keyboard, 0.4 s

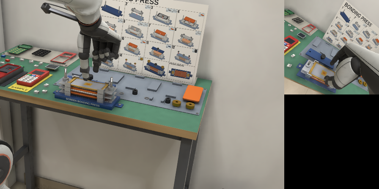R -126 423 1039, -4 100 2, 32 -1 95, 29, tips 21 32 177, 22 101 178, 9 62 105, -14 57 94, -31 55 85. Base. Camera 523, 4 43 90, 100 -9 0

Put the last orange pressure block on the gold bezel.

> d58 r22 w14 k1 e14 x1
